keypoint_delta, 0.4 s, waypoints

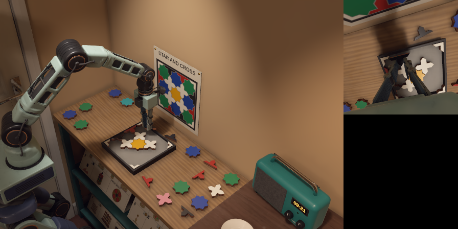R -109 1173 1410, 0 100 0, 67 0 -74, 19. Base. Camera 1241, 0 62 78, 100 0 0

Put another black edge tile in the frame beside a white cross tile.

R503504497507501493495501507 B500500500
